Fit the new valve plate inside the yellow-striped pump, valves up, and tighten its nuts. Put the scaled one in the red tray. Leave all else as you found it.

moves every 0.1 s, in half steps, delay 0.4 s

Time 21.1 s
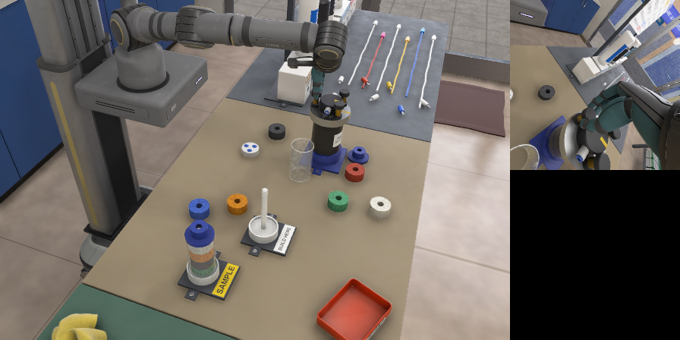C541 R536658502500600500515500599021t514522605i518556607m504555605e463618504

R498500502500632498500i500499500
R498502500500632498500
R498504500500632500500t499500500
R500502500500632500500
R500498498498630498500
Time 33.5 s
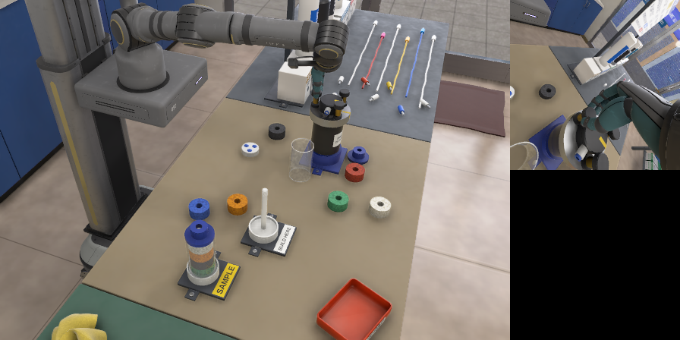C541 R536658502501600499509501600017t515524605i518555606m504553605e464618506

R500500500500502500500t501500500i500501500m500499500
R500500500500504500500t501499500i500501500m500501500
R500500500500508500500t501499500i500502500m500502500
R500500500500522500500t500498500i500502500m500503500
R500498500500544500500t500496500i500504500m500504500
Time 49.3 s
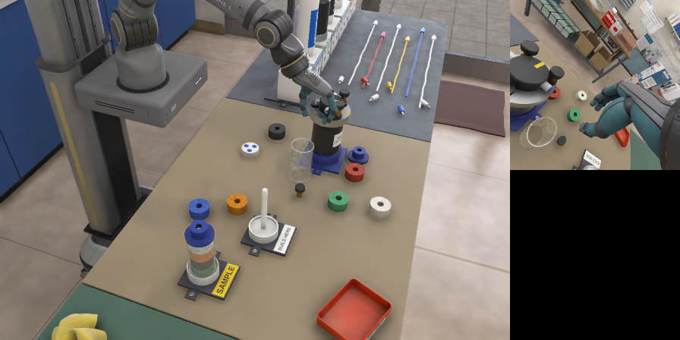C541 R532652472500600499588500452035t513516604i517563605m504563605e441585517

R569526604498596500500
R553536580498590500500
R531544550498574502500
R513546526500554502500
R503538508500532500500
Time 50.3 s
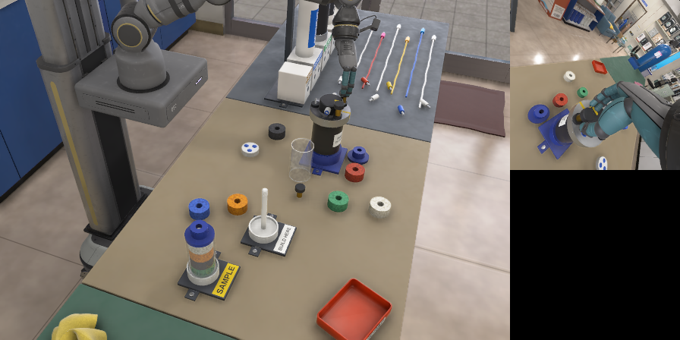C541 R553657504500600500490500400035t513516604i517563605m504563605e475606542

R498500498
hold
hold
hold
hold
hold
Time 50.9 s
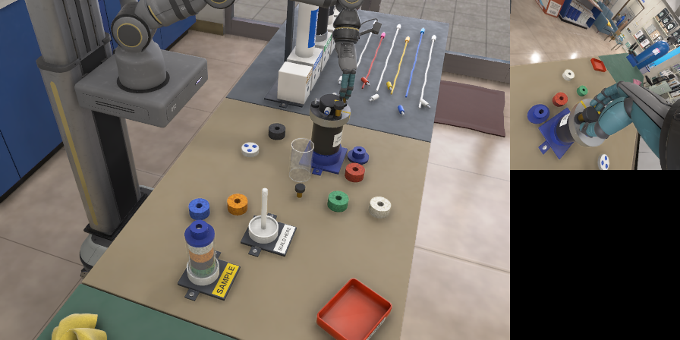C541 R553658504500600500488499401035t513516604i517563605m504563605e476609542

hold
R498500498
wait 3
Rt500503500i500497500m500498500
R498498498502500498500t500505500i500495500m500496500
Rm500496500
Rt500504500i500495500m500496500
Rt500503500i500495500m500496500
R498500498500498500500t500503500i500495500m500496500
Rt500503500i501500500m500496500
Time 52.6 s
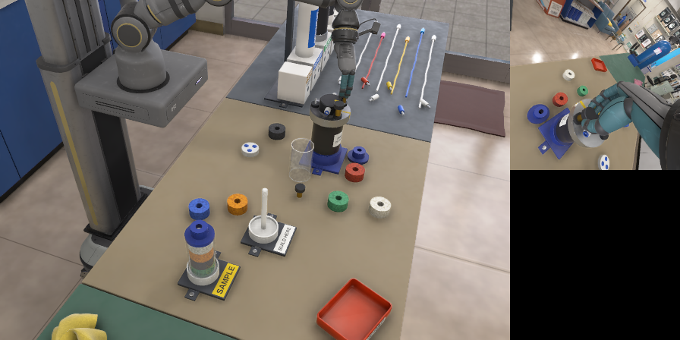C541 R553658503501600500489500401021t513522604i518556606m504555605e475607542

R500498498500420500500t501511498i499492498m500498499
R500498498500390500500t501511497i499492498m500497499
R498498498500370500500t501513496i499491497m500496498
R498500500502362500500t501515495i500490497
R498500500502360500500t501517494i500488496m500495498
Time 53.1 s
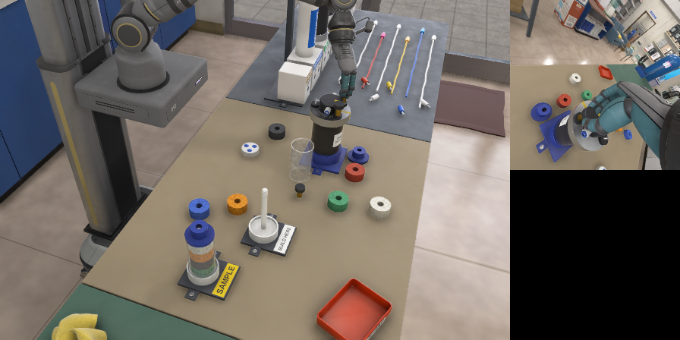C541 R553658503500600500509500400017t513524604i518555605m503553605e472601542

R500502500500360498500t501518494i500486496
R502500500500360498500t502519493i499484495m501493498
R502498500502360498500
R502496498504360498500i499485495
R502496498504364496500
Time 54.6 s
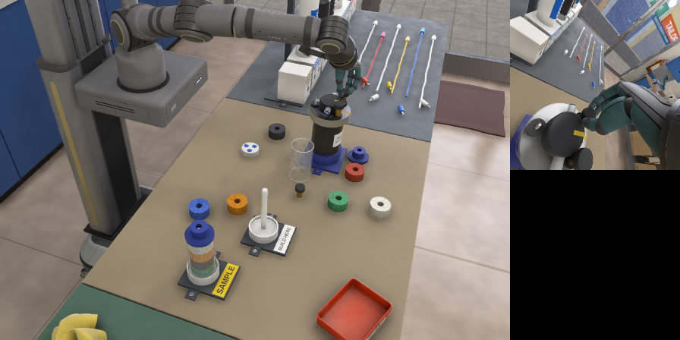C541 R553658503500600500568500573016t514524604i517554605m504552605e463614507

R498498502500504500500t500499500i499500500m500500501
R498500502500506500500t500498500i499501500m500501500
R498500500500518500500t500498500i499502500m500502500
R500498500500540500500t501498500i500503500m500503500e464464484
R500498500500570500500t500495500i500506500m500508500
R500498500500600500500t500496500i501504500
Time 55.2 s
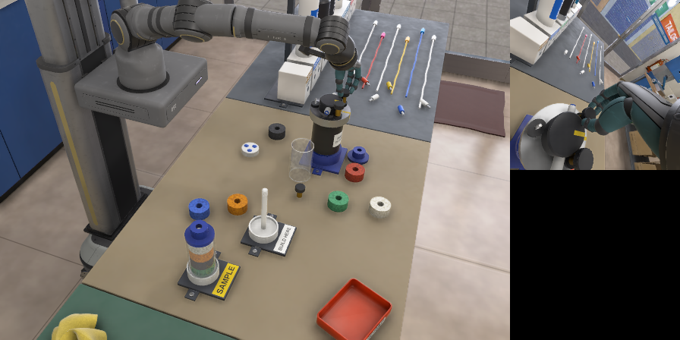C541 R553658503500600500569500572019t513523604i518556605m503553605e463614506

R498502502500624502500m500505500
R498504502500636500500
R498502500500640500500
R498496498500640498500
R500494498500640496500
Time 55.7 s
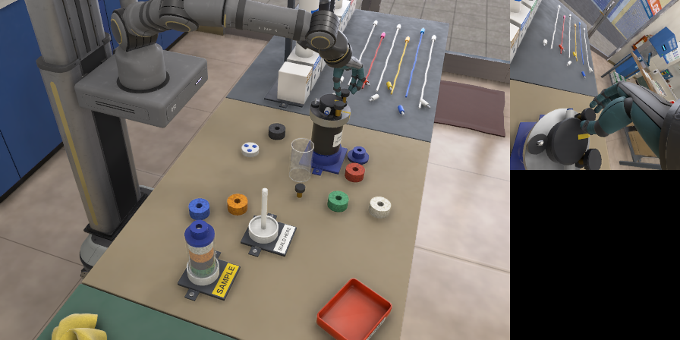C541 R553658503500600500590501544030t513518604i517561605m503560605e455604505

R502492498498640496500
R504490496496642498500
R504494498496642500500
R502496500496632502500
R502500504496612502500
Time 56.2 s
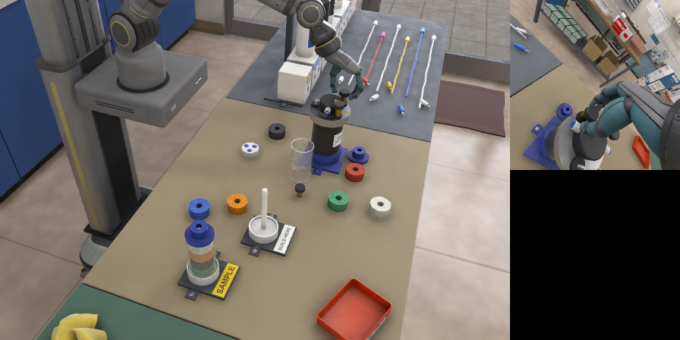C541 R553659504498600502586502449032t513517604i518561605m503561605e456588529

R500500504498580502500
R498502504498544502500
R498500502
hold
hold
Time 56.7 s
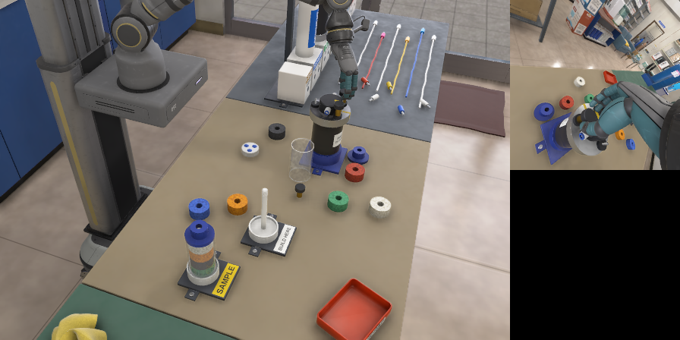C541 R553658503501600501507501400032t513517604i518561605m503561605e471601541

hold
Rt500503500i500497500m500498500
R498500498t500505500i500495500m500495500
R498500498500498500500i500495500
Rt500504500i500494500m500495500
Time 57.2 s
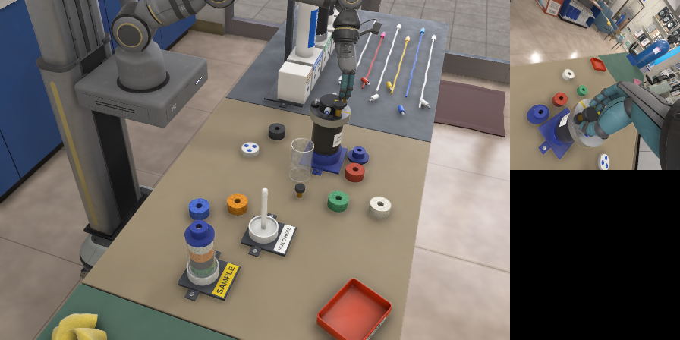C541 R553658503500600500488500401032t513517604i518561605m503561605e476608542

R500500498500496500500t500503500i500494500m500495500
R500500500502494500500t500503500i500498500m500495500
R500500500502486500500t500499500i500500499m500495500
R500500500500472500500t499500500i500497499m501500500
R500500500500440500500t500506499i500492498m500499499e455430491
R500500500500410500500t500511498i500490498m500498499
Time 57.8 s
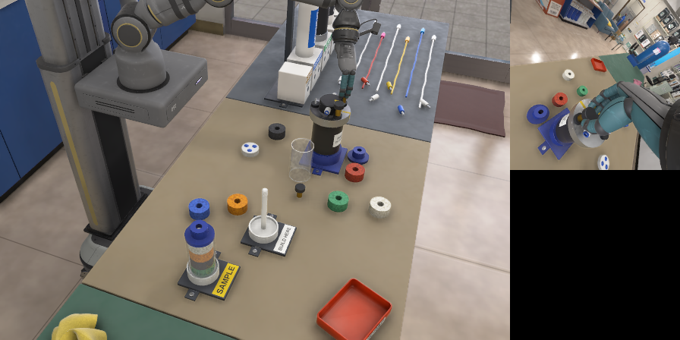C541 R553658503500600500489500401021t513522604i518555606m503555605e476608542

R498500500500388500500t501511497m500497499
R498500502500380498500t501511497i499492498m500497499
R498500502502376498500t501511497i499491498m500497499
R498500502502376500500t501512497i499490497m500496499
R498502500500376500500t502513496i499488496m500495498
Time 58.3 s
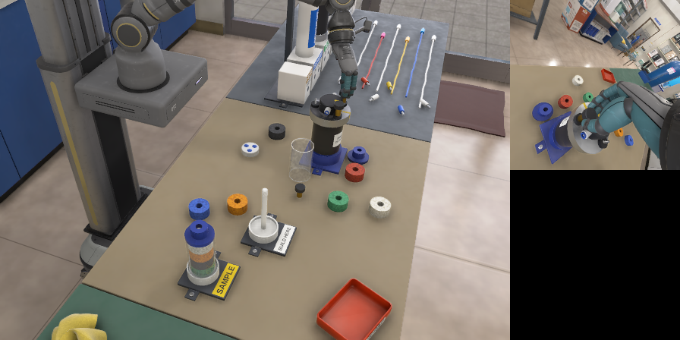C541 R553658503500600500518500402018t513523605i518553605m503553605e469598541

R498502500500376500500t502513496i499487496
R498502500502376498500
R498498498502376498500m501495498e484576369
R498498498504376498500
R498498496504378498500
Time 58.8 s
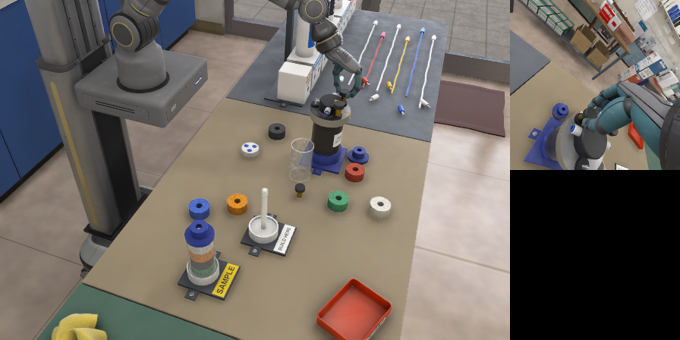C541 R553658504499600500588501452017t513524604i518554606m503553605e456588529

R498498496504390498500
R498500498502410498500
R498500498502442500500
hold
R498500498500490500500
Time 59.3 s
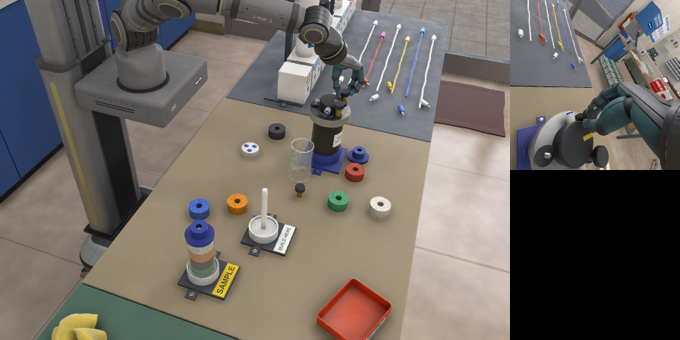C541 R553658504499600499592501538017t512523604i518553606m503553605e454602506

hold
hold
hold
Rt500508498i500494498m500498499
R498500498500502500500t500499500i500499500m500499500
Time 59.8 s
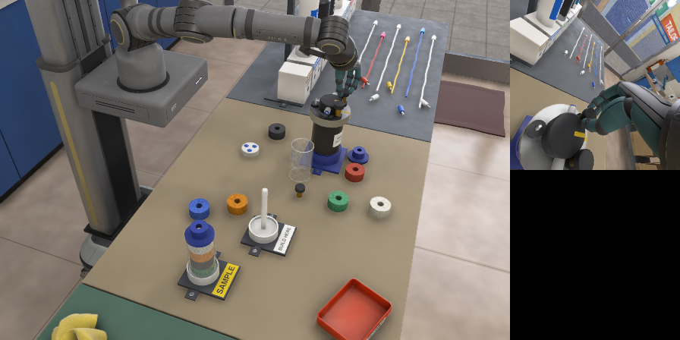C541 R553658503500600500569500573017t513523604i518553606m503552605e463615506

R498500498500506500500i500501500m500501500
R498500500500512500500t500498500i500501500m500502500
R498498500500530500500t500498500i500502500m500502500
R500498500500552500500t500497500i500502500m500503500
R500498500500586500500t500495500i499508499m500507500
R500500502500612502500t500497500i499507499
R498502502500630502500i500504499
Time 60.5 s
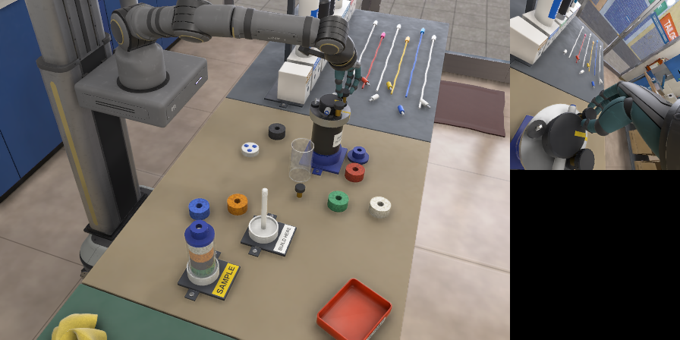C541 R553658503500600500571500571020t513522604i518555606m503554605e462614506

R498502500500638500500
R498500498500640498500i500499500
R500496498500640498500
R502494498498640498500
R504492498496642498500e558522591
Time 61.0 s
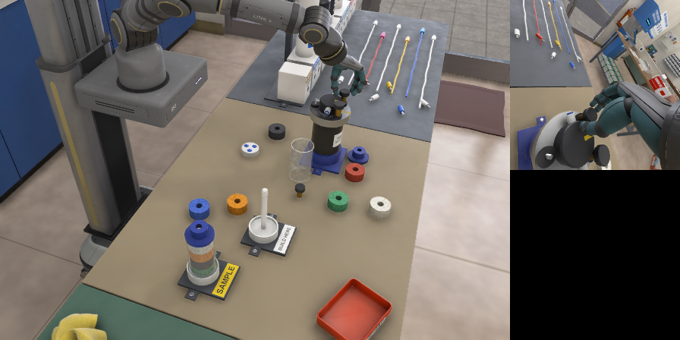C541 R553658504498600500598502518031t513518604i517562605m503561605e453597510

R504494498494642499500
R502496500494638499500
R502498502496622502500
R500500504498598502500
R500500504498562502500
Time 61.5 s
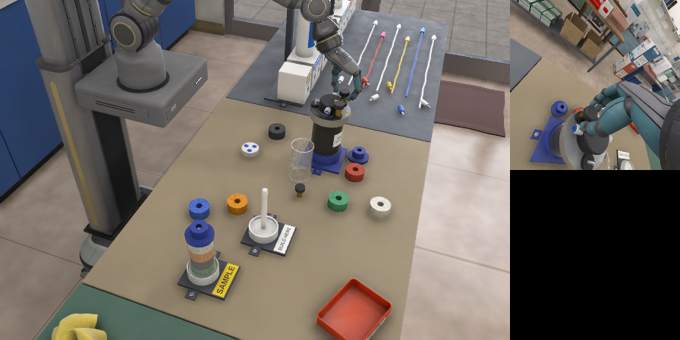C541 R553659503499600502567502426031t513517604i518561605m503561605e460589535

hold
R498500502
hold
hold
hold
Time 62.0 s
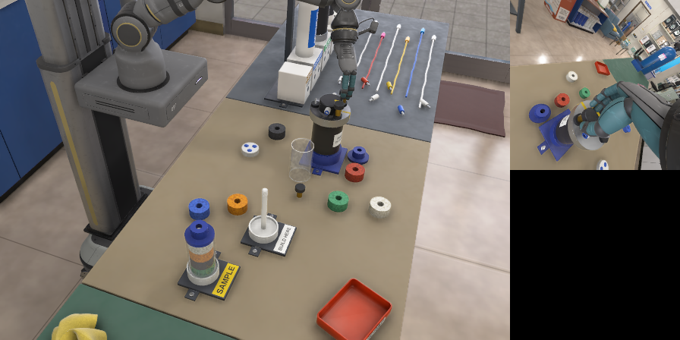C541 R553658503500600501492501400031t513517604i517561605m503561605e475606541

Rt500504500i500496500m500495500
hold
R500500498500498498500i500496500
Rt499504500i500496500m500495500
R500498498500496500500i500496500m500495500
R498498500500494500500t500503500i500496500
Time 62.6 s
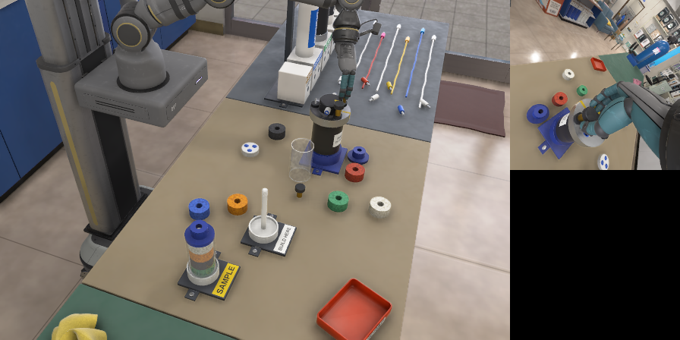C541 R553658503500600500488500401028t513519604i517560605m503559605e476608541

R498500500500486500500t500499500i501500500m501500500
R498500500502472500500t501505499i500497499m500499499
R500500500502442500500t501511497i500493498m500497499
R500498500502410500500t501515496i499491497m500495498
R498498500500388500500
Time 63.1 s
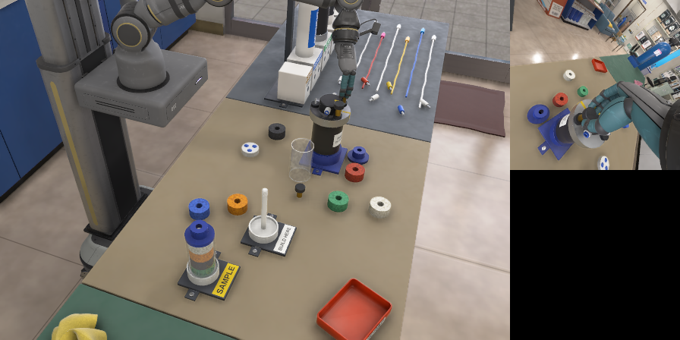C541 R553658503500600500491500400020t513522604i518555605m503554605e475607541

R498498500500378498500t500509498i500494499m500497499
R498500500500376498500t500510498i500493499m500496499
R498500500500376498500t500511497i500492498
R498502500500378500500t500512496i499490497m501495498
R500502500500378500500t500512496
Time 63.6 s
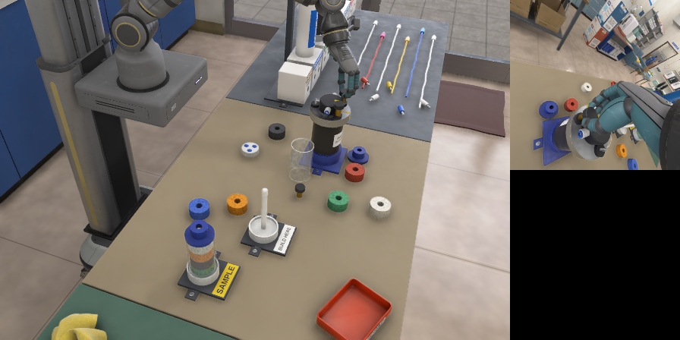C541 R553658503499600501543501410017t513524604i517555605m503553605e466594540

R500500500502378500500m501494498e470550368
R500498498502376498500
R500498498504376498500
R500498496504378498500
R500498496504390498500
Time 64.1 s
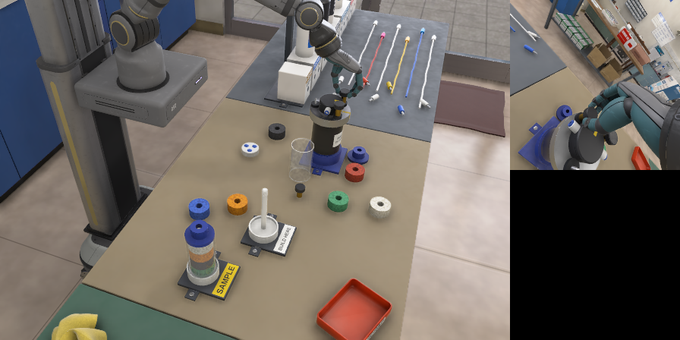C541 R553658504499600499597501477017t513525604i518555605m503554605e454588525

R498498498504408498500t502514496m500496498
R498500498504440498500
R498500498502470500500
hold
hold
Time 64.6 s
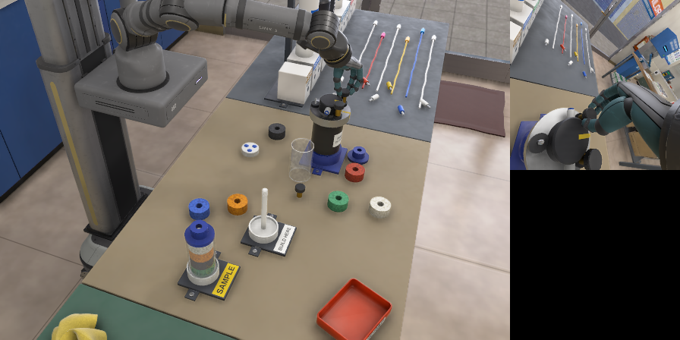C541 R553658503500600499581501558017t513523604i517554605m503553605e456606505

Rt499510497i500495498m501498499
hold
Rt500505499i500497499m500499500
R500500500500502500500t500499500i500499500m499499500
R500500500500504500500i499500500m499500500
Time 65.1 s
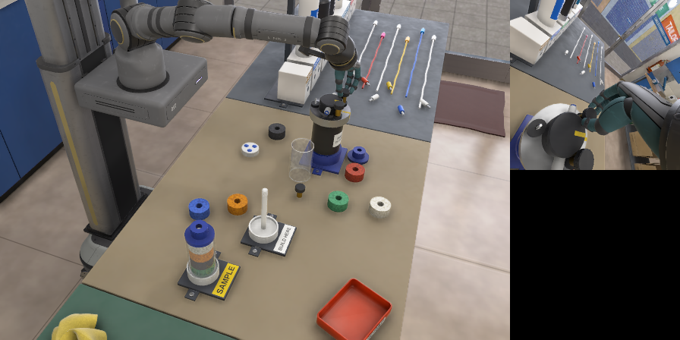C541 R553658503500600500568500573017t514524604i517554605m503553605e463614506

R500500500500506500500t500498500i500501500m500501500
R500498500500518500500t500498500i500502500m500502500
R500498500500538500500t500497500i500503500m500503500
R500498500500570500500t500495500i500505500m500506500
R498500500500602500500
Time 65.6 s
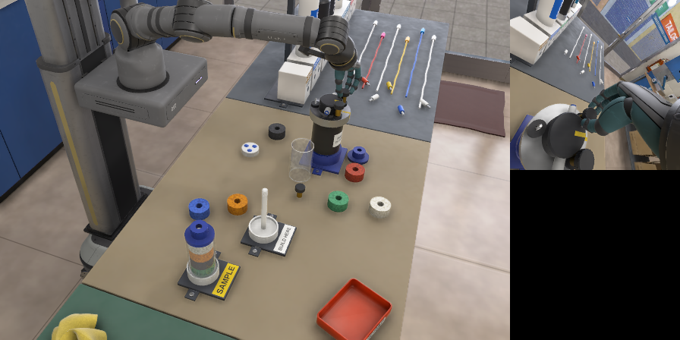C541 R553658503500600500569500572020t514522604i517555605m503554605e463614506

R496502500500624500500t499498500m501504500
R496502500500634500500
R498500500500638500500
R500496500500640498500m500501500
R502496500500642496500
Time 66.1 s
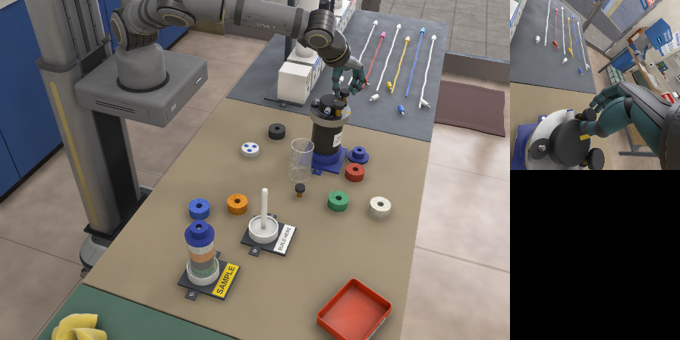C541 R553658503499600499593501536030t513517604i518561605m503560605e455604506

R504494498498642496500t502500501
R504492498496642498500e566540578
R504494498496642500500
R502498500496630502500
R500500502496612502500
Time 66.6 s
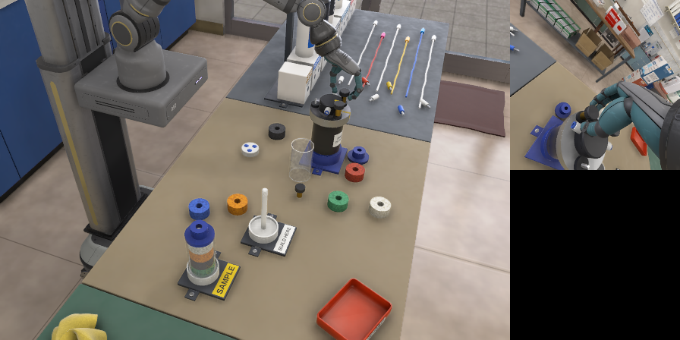C541 R553659504499600502581502441031t512517604i518561605m504561605e456588530

R499502506498580502500t500500499
hold
hold
R498500500500504500500
hold
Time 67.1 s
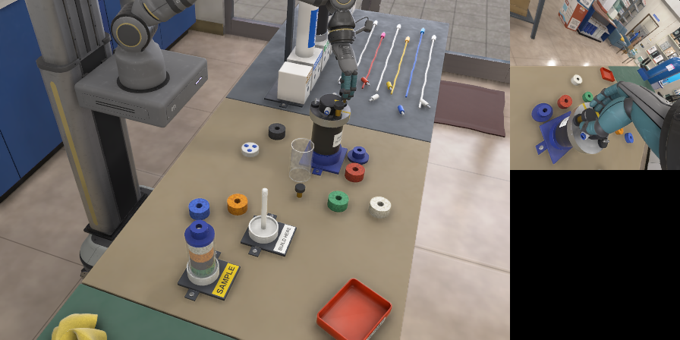C541 R553658503501600500501500400031t513517605i518561605m503562605e471601541

hold
Rt499502500i500498500m500497500
Rt499504500i500496500m500495500
R500498498500498502500i500496500m500495500
Rt500503500i500496500m500495500
R500498498500496502500t500503500i500496500m500495500
R498498500500494500500t500503500i500496500m500495500
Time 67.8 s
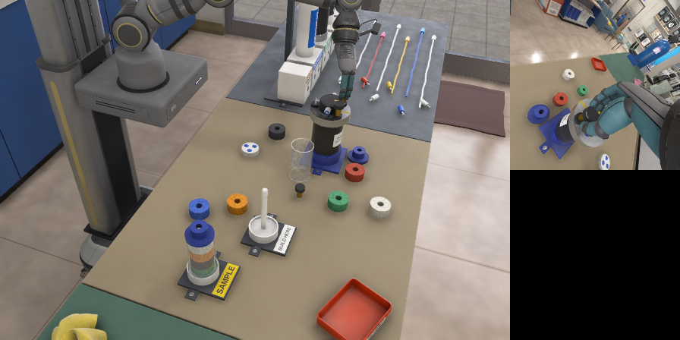C541 R553658503501600500488500401031t513518604i518561605m503561605e476608541

R498498500500486500500i500498500m500495500
R498498500500472500500t500501500m500499500
R500500500500442500500t501506499i500495499m500498499
R500500500502410498500t501512497i500492498m500496498
R498500500502388498500t501509498i500493498m500497498
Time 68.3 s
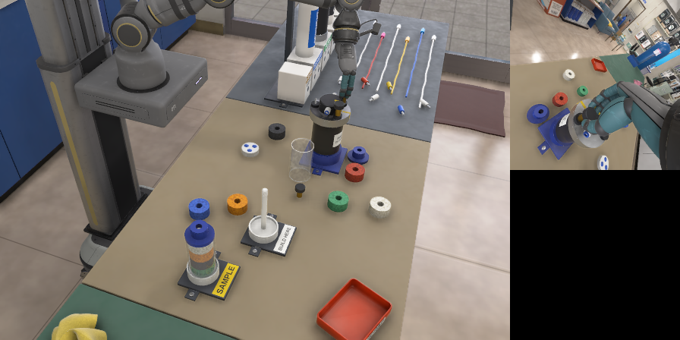C541 R553658503499600500490500401020t513522604i518556605m503554606e476608541

R498500500502380500500t500510498i500493498m500495498
R498500500500378500500i499492498
R498500502500376500500t500512497i499491498
R498500502502376498500t500513496i499490497m501494498
R498502500502376498500i500489497
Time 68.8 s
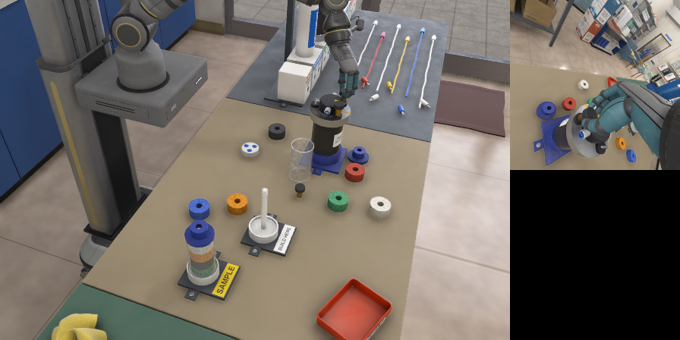C541 R553658503500600500534501406018t513523604i518554605m503553605e466594540

R500502500502376498500i500488496e470548370
R500500500502376498500
R500498498504376498500
R498498498504378498500t503513496i499491497
R498498498504390498500
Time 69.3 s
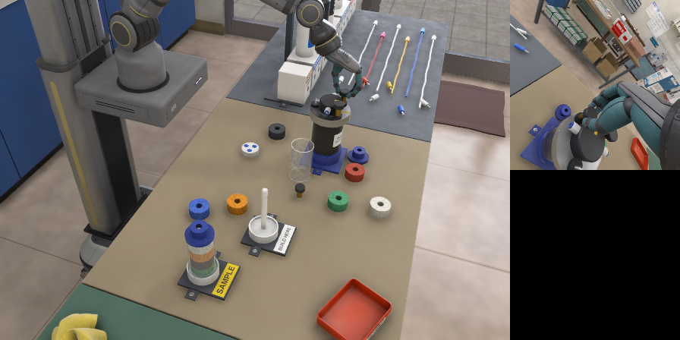C541 R553658503499600500595501468017t513525604i518555606m503554605e454588525

R498498498504410498500
R498500498502442500500
hold
R498500500500490500500
hold
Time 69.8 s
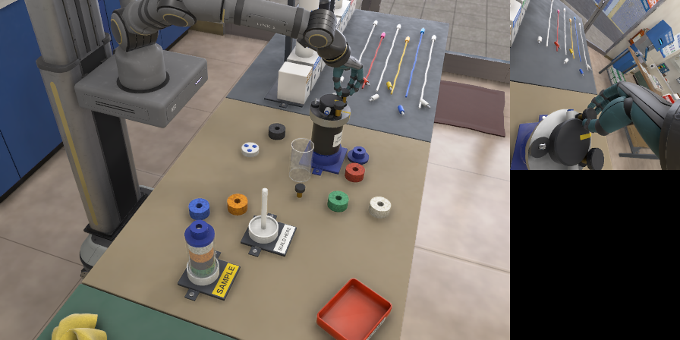C541 R553658503500600499585501553017t512523604i518553605m504552605e457606505

hold
hold
Rt500507498i500495499m500498499
R498498500500502500500t501500500i500499500m500499500
R498498500500504500500t500499500i500501500m500501500
